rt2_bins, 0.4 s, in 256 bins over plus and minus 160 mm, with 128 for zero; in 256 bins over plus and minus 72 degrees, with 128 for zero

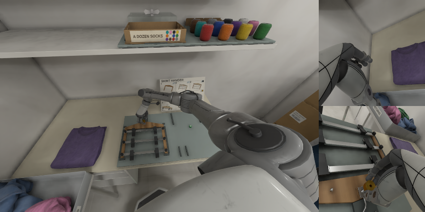R 645 -175 824, 0 1 -100, -40 92 1, 19, tips 16 33 134, 26 67 135, 7 68 135, -12 47 60. L 495 450 1171, 0 0 -100, -100 0 0, 104, tips 9 10 133, 25 -112 135, 6 -113 135, -11 -113 131. Base. Head -29 46. Camera 126 -37 1535, 61 -33 -72, -48 -88 0

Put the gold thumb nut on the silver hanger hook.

0 129 125 117 128 127 128 244 128 128 128 128 128 128 128 128 128 128 128 128 128 128 128 128 128 128 0 128 128 128 128 128 128 128 128 128 128 128 128 128 128 128 128 128
